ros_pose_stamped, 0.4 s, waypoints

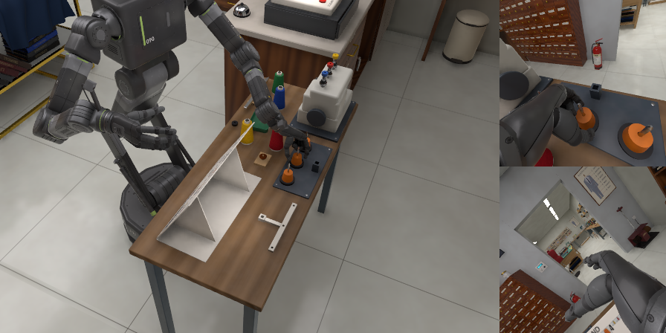R 503 -353 486, 46 88 -7, 89 -46 6, 96, tips 15 -12 123, 21 106 124, 4 106 125, -13 107 122, -28 104 102. L 611 170 45, 34 -23 -91, -55 -83 0, 33, tips 15 -14 124, 15 -80 126, 6 -44 74, -10 -40 66, -21 -39 59. Base. Camera 1235 -917 1240, -43 55 -71, 77 64 3
right_pose: {position: {x: 0.5026, y: -0.3531, z: 0.4862}, orientation: {x: -0.614, y: -0.399, z: -0.594, w: 0.334}}
right_gripper: {position: 0.0960}
right_thumb: {thumb_x: 0.0149, thumb_y: -0.0120, thumb_z: 0.1231}
right_index: {index_x: 0.0211, index_y: 0.1057, index_z: 0.1242}
right_middle: {middle_x: 0.0039, middle_y: 0.1063, middle_z: 0.1253}
right_ring: {ring_x: -0.0125, ring_y: 0.1067, ring_z: 0.1216}
right_little: {little_x: -0.0281, little_y: 0.1044, little_z: 0.1022}
left_pose: {position: {x: 0.6105, y: 0.1700, z: 0.0447}, orientation: {x: 0.936, y: -0.282, z: 0.200, w: 0.060}}
left_gripper: {position: 0.0331}
left_thumb: {thumb_x: 0.0147, thumb_y: -0.0135, thumb_z: 0.1241}
left_index: {index_x: 0.0153, index_y: -0.0797, index_z: 0.1257}
left_middle: {middle_x: 0.0060, middle_y: -0.0436, middle_z: 0.0739}
left_ring: {ring_x: -0.0102, ring_y: -0.0400, ring_z: 0.0663}
left_little: {little_x: -0.0212, little_y: -0.0389, little_z: 0.0594}
base: {forward: 0.0000, left: 0.0000, turn_left: 0.000}

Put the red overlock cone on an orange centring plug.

right_pose: {position: {x: 0.5026, y: -0.3532, z: 0.4862}, orientation: {x: -0.614, y: -0.399, z: -0.594, w: 0.334}}
left_pose: {position: {x: 0.5943, y: 0.1752, z: 0.0891}, orientation: {x: 0.931, y: -0.290, z: 0.214, w: 0.066}}
left_gripper: {position: 0.0363}
left_thumb: {thumb_x: 0.0157, thumb_y: -0.0115, thumb_z: 0.1241}
left_index: {index_x: 0.0153, index_y: -0.0827, index_z: 0.1247}
left_middle: {middle_x: 0.0060, middle_y: -0.0436, middle_z: 0.0741}
left_ring: {ring_x: -0.0103, ring_y: -0.0398, ring_z: 0.0662}
left_little: {little_x: -0.0207, little_y: -0.0389, little_z: 0.0595}
base: {forward: -0.0001, left: 0.0000, turn_left: 0.000}
